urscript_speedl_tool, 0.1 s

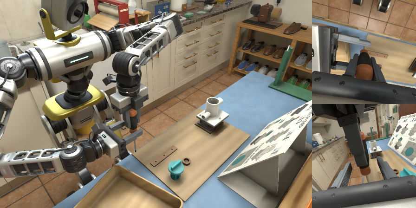R -86 505 549, 73 6 68, 69 -1 -73, 64. L -83 481 553, 1 100 0, 72 -1 69, 29. Base. Camera 1494, -1 60 80, 100 1 0

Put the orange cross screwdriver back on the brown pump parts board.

speedl(in_tool([0.000, 0.000, 0.000, 0.00, 0.00, 0.00]), a=5) # right
rq_move(200) # right
speedl(in_tool([0.000, 0.000, 0.000, 0.00, 0.00, 0.00]), a=5) # left
rq_move(211) # left
set_base([0.000, 0.000, 0.00])
